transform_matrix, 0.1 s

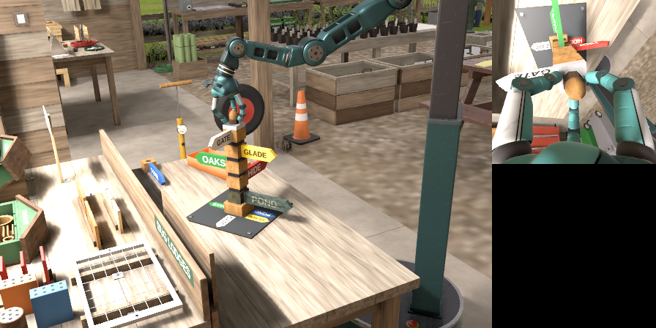R 574 306 379, -10 -19 -98, -72 -66 21, 44, tips 0 -30 153, 26 15 152, -26 15 152. Base. Camera -121 1880 892, 36 -86 -38, -93 -37 -5
matrix: 0.684 -0.722 -0.105 0.574 -0.726 -0.661 -0.189 0.306 0.067 0.205 -0.976 0.379; gripper: 0.044; thumb: 0.000 -0.030 0.153; index: 0.026 0.015 0.152; middle: -0.026 0.015 0.152
base: 0.000 0.000 0.000

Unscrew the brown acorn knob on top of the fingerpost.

matrix: 0.685 -0.721 -0.105 0.574 -0.726 -0.661 -0.189 0.306 0.067 0.206 -0.976 0.379; gripper: 0.034; thumb: 0.000 -0.024 0.152; index: 0.022 0.013 0.152; middle: -0.022 0.013 0.152
